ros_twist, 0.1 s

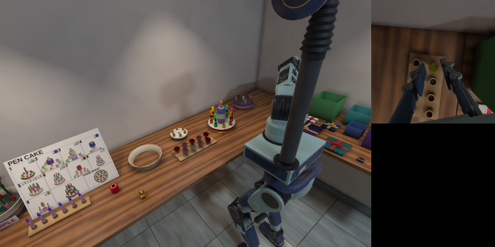R 300 -734 112, 9 -30 -95, -94 -33 2, 34. Base. Camera -317 709 773, 73 -44 -53, -57 -82 -11

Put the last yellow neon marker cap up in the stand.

twist: {linear: {x: 0.000, y: 0.000, z: 0.000}, angular: {x: 0.00, y: 0.00, z: 0.00}}
gripper: {position: 0.034}
cmd_vel: {linear: {x: 0.000, y: 0.000}, angular: {z: 0.00}}
